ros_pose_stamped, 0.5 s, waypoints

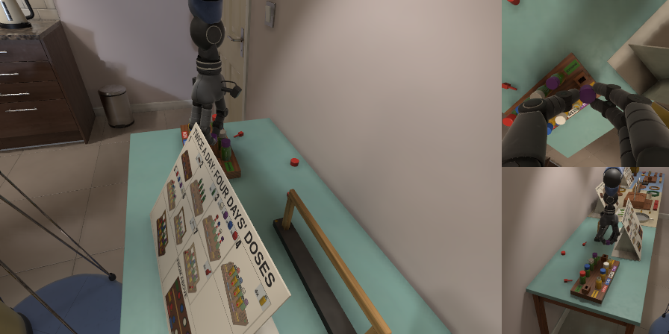R 643 -141 171, 0 0 -100, -90 -43 0, 18, tips 0 -20 176, 15 22 178, -15 20 177. Camera 337 -680 543, 51 59 -62, 79 -62 6
pose: {position: {x: 0.6433, y: -0.1415, z: 0.1715}, orientation: {x: 0.846, y: -0.533, z: -0.001, w: 0.002}}
gripper: {position: 0.0184}
thumb: {thumb_x: 0.0000, thumb_y: -0.0202, thumb_z: 0.1755}
index: {index_x: 0.0152, index_y: 0.0219, index_z: 0.1777}
middle: {middle_x: -0.0152, middle_y: 0.0195, middle_z: 0.1772}

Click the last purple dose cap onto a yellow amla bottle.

pose: {position: {x: 0.6295, y: -0.0613, z: 0.1358}, orientation: {x: 0.843, y: -0.538, z: -0.002, w: 0.000}}
gripper: {position: 0.0040}
thumb: {thumb_x: 0.0000, thumb_y: -0.0015, thumb_z: 0.1681}
index: {index_x: 0.0152, index_y: 0.0061, index_z: 0.1725}
middle: {middle_x: -0.0152, middle_y: 0.0059, middle_z: 0.1727}
